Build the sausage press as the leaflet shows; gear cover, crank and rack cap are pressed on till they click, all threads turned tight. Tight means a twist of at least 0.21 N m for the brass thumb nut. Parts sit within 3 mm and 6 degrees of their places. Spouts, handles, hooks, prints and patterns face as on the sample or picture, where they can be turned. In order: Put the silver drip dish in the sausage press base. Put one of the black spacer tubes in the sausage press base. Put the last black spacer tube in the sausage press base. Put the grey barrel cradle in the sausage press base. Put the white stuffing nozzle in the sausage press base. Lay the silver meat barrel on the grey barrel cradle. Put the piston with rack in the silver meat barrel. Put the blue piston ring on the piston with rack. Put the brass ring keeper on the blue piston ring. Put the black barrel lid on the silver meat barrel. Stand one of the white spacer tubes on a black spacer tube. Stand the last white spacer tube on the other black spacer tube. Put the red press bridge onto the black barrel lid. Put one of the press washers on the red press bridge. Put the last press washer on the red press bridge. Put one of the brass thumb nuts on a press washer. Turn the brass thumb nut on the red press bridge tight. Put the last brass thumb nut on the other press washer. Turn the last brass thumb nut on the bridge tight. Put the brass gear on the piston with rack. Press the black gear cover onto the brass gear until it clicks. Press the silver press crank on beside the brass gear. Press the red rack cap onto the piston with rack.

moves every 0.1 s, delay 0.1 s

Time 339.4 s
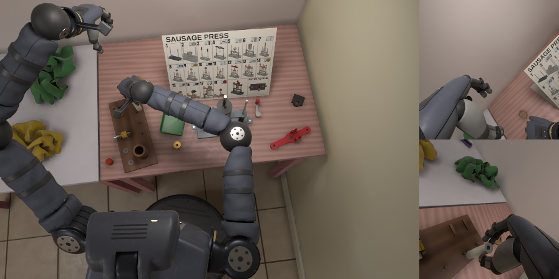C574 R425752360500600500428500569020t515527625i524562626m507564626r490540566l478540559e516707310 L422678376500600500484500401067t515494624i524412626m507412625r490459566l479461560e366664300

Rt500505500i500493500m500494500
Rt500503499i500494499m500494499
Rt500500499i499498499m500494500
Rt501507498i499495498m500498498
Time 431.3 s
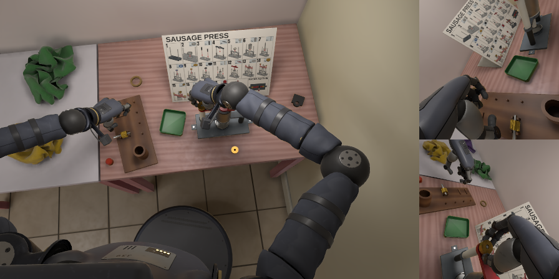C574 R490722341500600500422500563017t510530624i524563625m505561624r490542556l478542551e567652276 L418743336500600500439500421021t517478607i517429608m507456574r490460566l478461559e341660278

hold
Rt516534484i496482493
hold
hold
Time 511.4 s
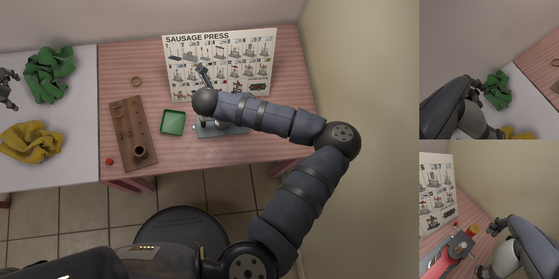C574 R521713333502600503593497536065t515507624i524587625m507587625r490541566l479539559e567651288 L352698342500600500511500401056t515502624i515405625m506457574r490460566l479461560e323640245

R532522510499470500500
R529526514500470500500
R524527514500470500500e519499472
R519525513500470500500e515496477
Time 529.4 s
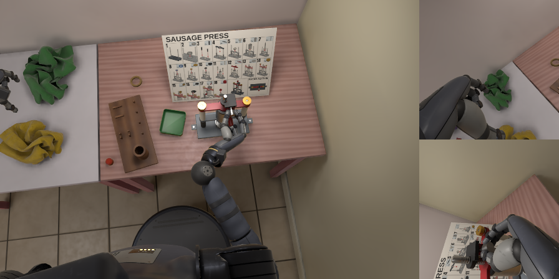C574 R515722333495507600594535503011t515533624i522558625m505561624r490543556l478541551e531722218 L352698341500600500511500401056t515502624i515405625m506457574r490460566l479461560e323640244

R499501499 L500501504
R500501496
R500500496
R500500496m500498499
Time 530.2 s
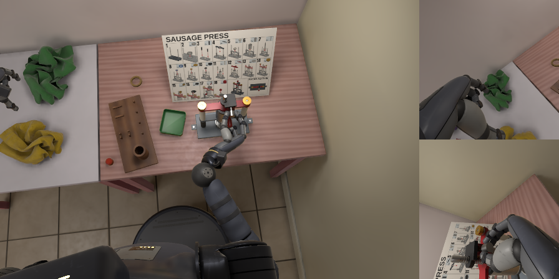C574 R515722332494506600594535503015t515532624i521560625m505563624r490543556l478541551e532722217 L352698343500600500511500401056t515502624i515405625m506457574r490460566l479461560e323640245

Rt501511498i502496499m501498500r500497508l501498507 L500500499
Rt501511497i501496499m501497499r500500502l500499502
Rt500503499i499498499m500498499r500500497l499502497
Rt499497500i498501500m499500499r500502494l500502495
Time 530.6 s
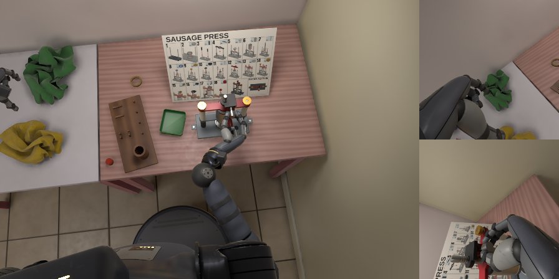C574 R515722332494506600594535504012t515534624i523560625m506563624r490541563l479539557e532722216 L352698342500600500511500401056t515502624i515405625m506457574r490460566l479461560e323640245

Rt500495500i498502500m499502499
Rt500495500i499504500m499503500r500502497l500500498
Rt500495500i499505500m500505500l500500499
Rt500493500i501508500m500505501r500498503l500498502
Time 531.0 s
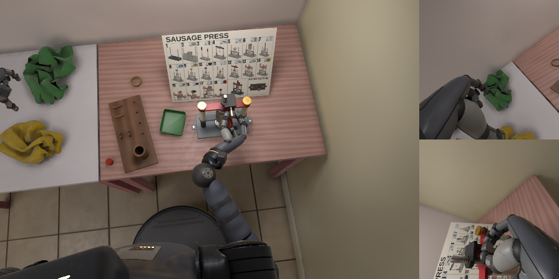C574 R515722332494506600594535503020t515529624i521563625m505566624r490543557l478541552e532722216 L352698342500600500511500401056t515502624i515405625m506457574r490460566l479461560e323640245

Ri502507500m501504501r500498505l500499503
Ri502505500m501503501r500499503l501498504
Rt500498501r500500502l501499505
Rr500500502
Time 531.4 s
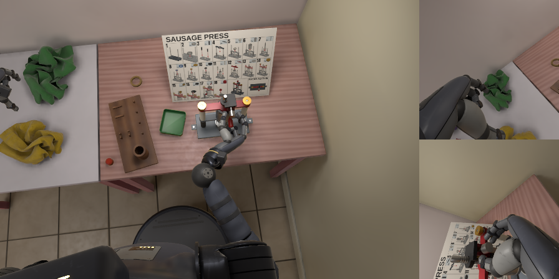C574 R515722332494506600594535503032t515523624i523570625m506570625r490541561l478540555e532722216 L352698342500600500511500401056t515502624i515405625m506457574r490460566l479461560e323640245

hold
Rm500501500r500500502l500500502
Rr500500502
Rr500500502
Rr500500502
Lt500501500i501498500m500500504
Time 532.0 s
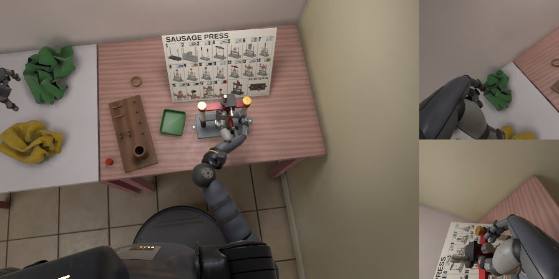C574 R515722332494506600594535503035t515522625i523571625m506572625r490541565l478539560e532722216 L352698342500600500511500401056t515502624i515405625m506457574r490460566l479461560e323640245

Rr500499501 Lt500504500i504494500m499495523
Lt500508499i506491499m498476542
Lt500509499i507492499m498445544
Li505495499m499448528
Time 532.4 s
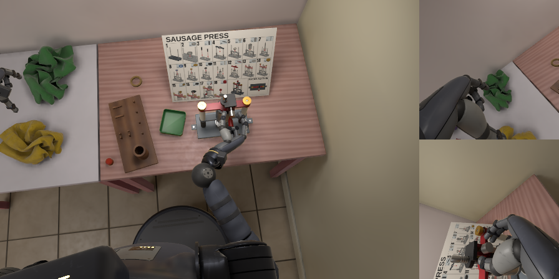C574 R515722332494506600594535503035t515522625i523571625m506572625r490540566l479539560e532722216 L352698342500600500511500401079t515509624i521396625m504434617r490460566l479461560e323640245

Lm503461508
Lm502483500
hold
hold
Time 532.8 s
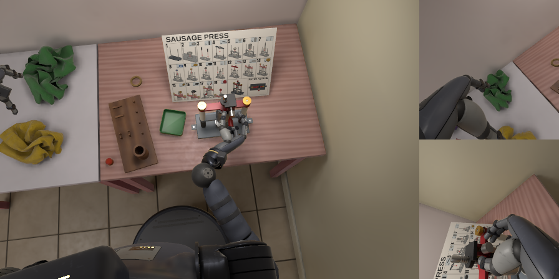C574 R515722332494506600594535503035t515522625i523571625m506572625r490540566l479539560e532722216 L352698342500600500511500401096t515512623i524396625m506394626r490460566l479461560e323640245

R500496493 L504505497500500499500t500492501i500504500m500504499
R502492486 L509512492500500498500t500484501i500512500m500512499
R508488480 L516520485501500496500t500485501m500512500
R516487478 L522527480501500494500t500488500i500507499m500513500
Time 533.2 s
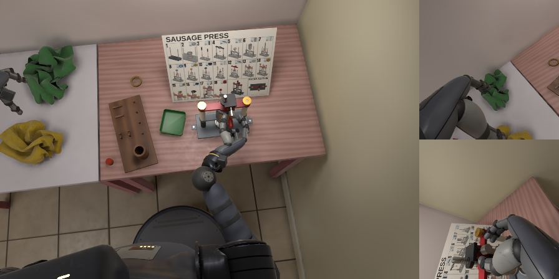C574 R516719327494507600594535503035t515522625i523571625m506572625r490540566l479539560e534720212 L356703339503600500511500401078t515498624i523408626m506404625r490460566l479461560e323641243

R524490480 L526533477501500493500t500488500i500508499m500513500
R532494484 L528536476501500493500t500493500i500512500m500512500
R540498486e536479481 L529537476501500493500t500494500i500512500m500510500
R547499486 L528537476501500492500t500496500i500505500m500505500
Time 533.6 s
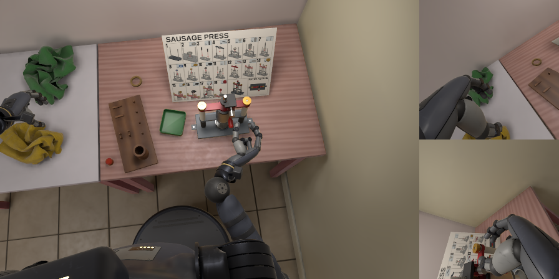C574 R527716320494506600594535504035t515522625i523571625m506572625r490540566l479539560e541716205 L366716331512599501511500401056t515488624i523417625m506417625r490460566l479461560e322645240

R550500486 L528538476501500492500i500503500m500503500
R551500485 L528538477501500493500t500497500i500502500
R551500484 L527539478501500493500t500499500i500501500
R550500485 L526540479501500492500t500496500i500502500m500502500e504519503
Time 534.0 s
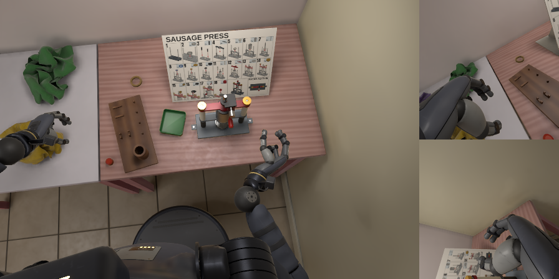C574 R550716312493506600594535504035t515522625i523571625m506572625r490540566l479539560e561699193 L380734319524597503511500401048t515484624i523422625m506421625r490460566l479461560e322654238

R546500487 L526541480501500492500t500501500i501500500m501500500
R541500488 L526541481501500493500t500501500
R536500489 L525541481501499493500i500499500m500499500
R532500491 L523540482501499493500
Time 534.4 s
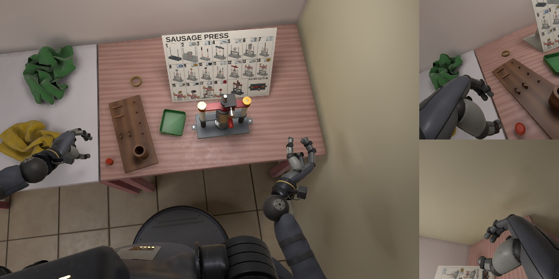C574 R567716307493506600594535504035t515522625i523571625m506572625r490540566l479539560e567689187 L390749312533594504511500401048t515484624i524422625m507422625r490460566l479461560e324662239

R523500494 L520535485501500494500
R515500496 L516528488501500495500
R508500498i501501500 L511519492
L508512494500500498500
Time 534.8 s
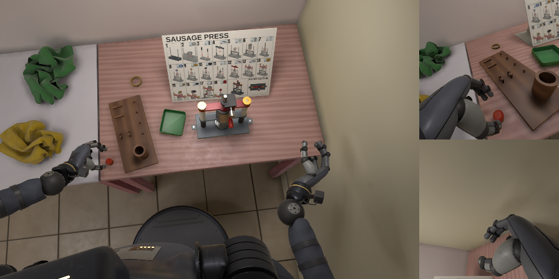C574 R576716305494506600594535504035t515522625i523571625m506572625r490540566l479539560e569683183 L399764305541591505511500401048t515485624i524422625m506421625r490460566l479461560e329676237

L503506497
hold
hold
hold
L500504500t500495500i500505500m500505500
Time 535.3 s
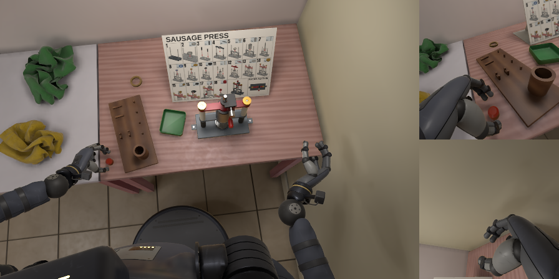C574 R576716305494506600594535504035t515522625i524572625m506572625r490540566l479539560e569683183 L400765304542591505511500401048t515485624i524422625m506421625r490460566l479461560e329678237

L500508501
L500512501t500495500i500505500e504506503
L499514500t500495500i500505500m500505500e504506503
L500512500t500496500i500505500
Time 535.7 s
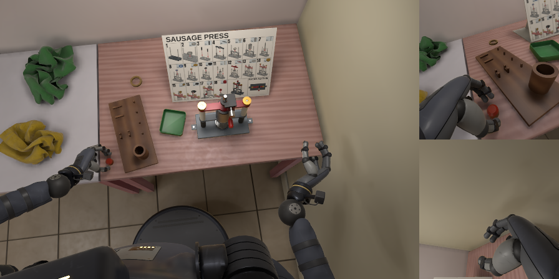C574 R576716305494506600594535504035t515522625i524572625m506572625r490540566l479539560e569683183 L400770305542591504511500401037t515479625i524428625m506427625r490460566l479461560e331680238

L500508500t500496500i500505500m500504500
L500504500t500495500i500505500m500505500
Lt500495500i500505500
Lt500495500i500505500m500504501
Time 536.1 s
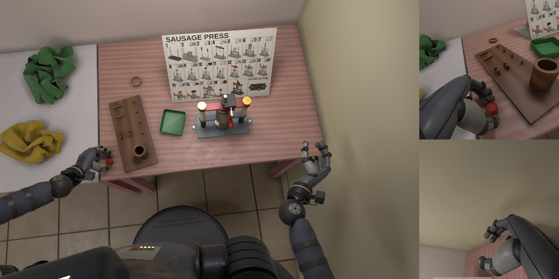C574 R576716305494506600594535504035t515522625i524572625m506572625r490540566l479539560e569683183 L400771305542591505511500401027t515475625i524433625m506431625r490460566l479461560e331681238

Lt500495500i500505500m500504500
L500502498t500500499i500501500m500505500
Lm500505500
Lm500505500
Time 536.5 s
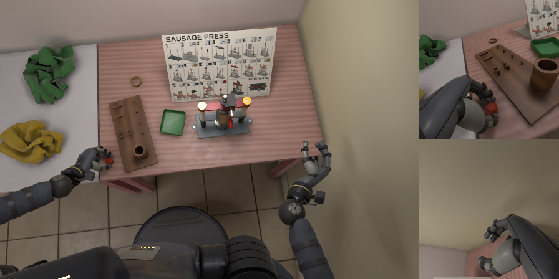C574 R576716305494506600594535504035t515522625i524572625m506572625r490540566l479539560e569683183 L400771305542591505511500401023t515473624i524436626m507436625r490460566l479461560e331681238

Lt501496499i500503499m500501499
Lt501487497i499507498m499503498r500500498l500500498
Lt502480495i498510497m499507497r500500497
Lt502479494i498511497m499509497l501500497
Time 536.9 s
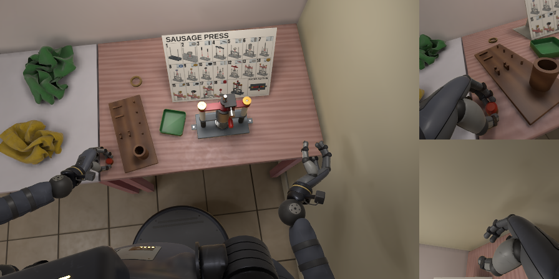C574 R576716305494506600594535504035t515522625i524572625m506572625r490540566l479539560e569683183 L400772305542591505511500401019t515471624i524437625m506436624r490460564l479460558e331681238

L500500499r500500497
L501495500r500500497l501500498
L504488501500501500500l500500498
L513480505500503500500t501487496i499508497m500506498r500500497l500500498
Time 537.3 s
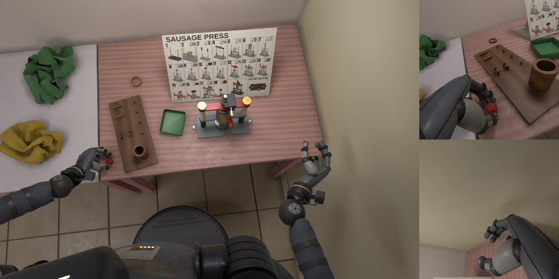C574 R576716305494506600594535504035t515522625i524572625m506572625r490540566l479539560e569683183 L400770305542591505511500401018t515470624i524437626m506437625r490460561l479460556e331681238

L524474509500504500500l500500498
L532470513500506500500r500499497l500499498
L535466515500507500500l500499498
L537465515500507500500e508486532
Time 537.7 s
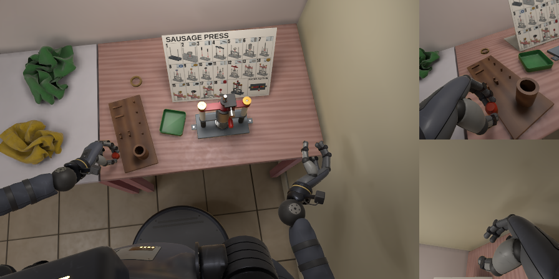C574 R576716305494506600594535504035t515522625i524572625m506572625r490540566l479539560e569683183 L413757310542591501503500400019t515471624i524438625m506437625r490459558l479460553e332676247

L536465514500507500500
L536465514500507500500m500505498r499499499l500499499
L537465514499507500500
L537464514499507500500
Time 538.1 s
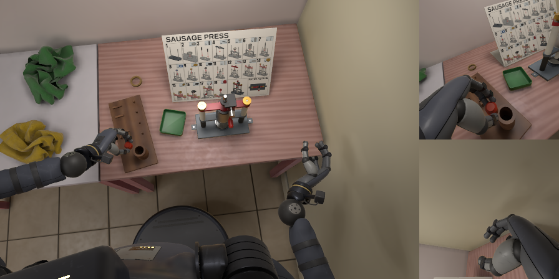C574 R576716305494506600594535504035t515522625i524572625m506572625r490540566l479539560e569683183 L428742315542591497493500400019t515471624i524438625m506437625r490459557l478459552e337671260

L537464514500507500500r500498499e518483532
L536465515500507500500e520480532
L536465515500507500500e522479531
L537464514500507499500e523479529
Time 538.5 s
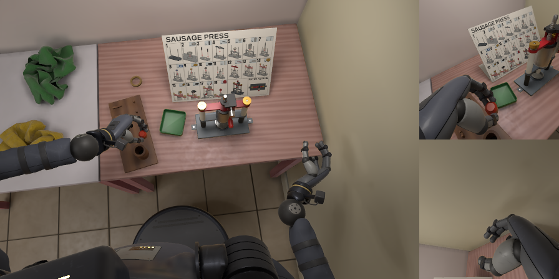C574 R576716305494506600594535504035t515522625i524572625m506572625r490540566l479539560e569683183 L444727321541591492482500402019t515471624i524438625m506437625r490457556l478458551e346662274

L537465514500506499500e526478528
L536465515501506500500
L536464515501507500500
L536465514500507500500
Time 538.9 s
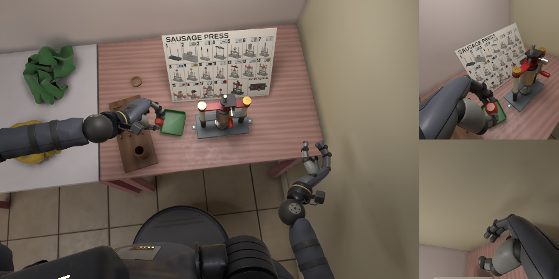C574 R576716305494506600594535504035t515522625i524572625m506572625r490540566l479539560e569683183 L458714326541591489474500403019t515471624i524438625m506437625r490457556l478458551e354655282

L537466514500507500500
L540469515500506500500e535478519
L543473516500505500500e539480518
R500500500 L545481516500504500500e543488516
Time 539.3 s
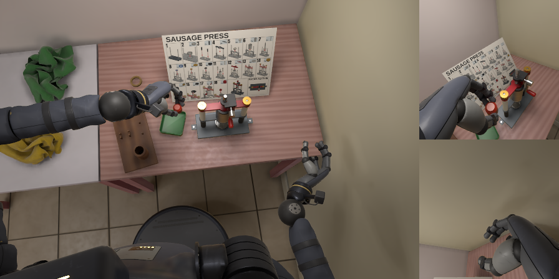C574 R576716305494506600594535503035t515522625i524572625m506572625r490540566l479539560e569683183 L477699333539591484464500407019t515471624i524438625m506437625r490457556l478458551e373643293

L547488517500503499500e544496513
L547494517501502499500t502485496m500506498e548501511
L546499516501501500500t502483495i498509497m500507497e549504508
L540501513t502481494i498510497m500508497e542509504
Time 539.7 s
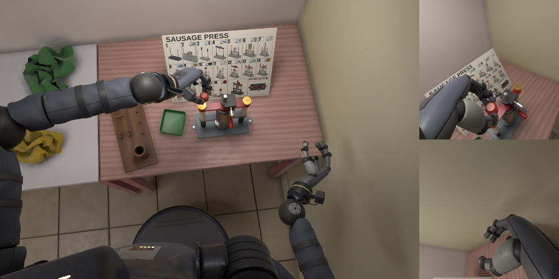C574 R576716305494506600594535504035t515522625i524572625m506572625r490540566l479539560e569683183 L497696339539591483460500408019t515471624i524438625m506437625r490457556l478458551e393643297

L532502511500500500500t502480494i498511497e534516501
L522502508e523514499
L513502505t502486496i499508498m499505498l500500499
L505500503
